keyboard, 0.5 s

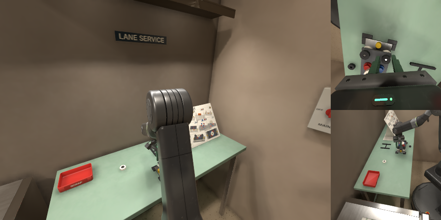R -27 546 607, 0 100 0, -76 0 65, 33. Base. Camera 606, 0 35 94, 100 0 0

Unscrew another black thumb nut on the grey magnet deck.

> r1 e64
